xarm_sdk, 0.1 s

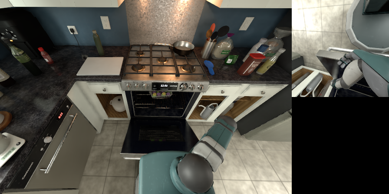R 233 -217 582, 71 -67 -21, -23 5 -97, 52, tips 15 13 124, 24 81 125, 6 80 125. Base. Head 0 50. Camera 17 173 1539, 64 0 -77, 0 -100 0
arm.set_servo_cartesian([233.1, -216.6, 582.1, -102.0, -6.8, -131.8])
arm.set_gripper_position(458)
arm.move_thumb(14.5, 13.3, 124.4)
arm.move_index(23.7, 80.6, 125.2)
arm.move_middle(6.4, 79.6, 125.1)
base.move(0.0, 0.0, 0.0)
head.move(0.1, 50.0)

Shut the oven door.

arm.set_servo_cartesian([189.2, -225.1, 557.1, -105.2, -6.5, -140.0])
arm.set_gripper_position(461)
arm.move_thumb(14.6, 13.4, 124.4)
arm.move_index(23.4, 80.6, 124.9)
arm.move_middle(6.5, 80.1, 125.0)
